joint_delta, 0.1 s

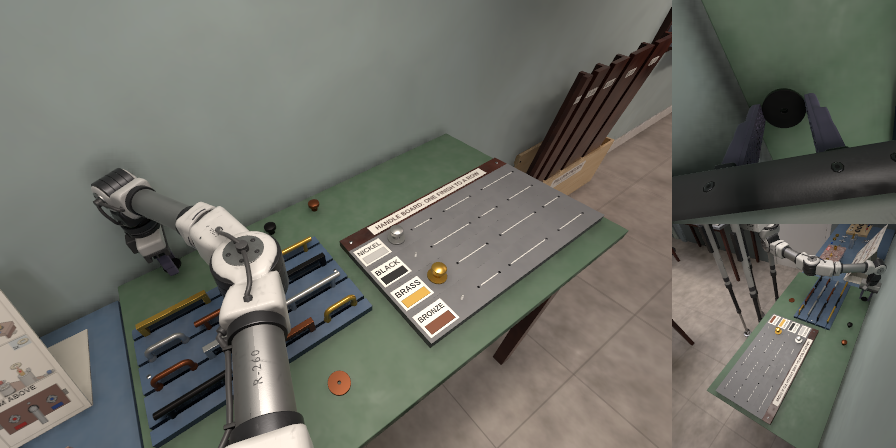R joints 24 87 -88 53 -93 90 120, 917 27 35, 0 0 -100, -100 3 0, 41. Torso joints 619. Base. Camera 283 -99 613, 63 -32 -71, -53 -85 -8

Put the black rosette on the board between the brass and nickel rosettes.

R500525511500513525500490 B500500500
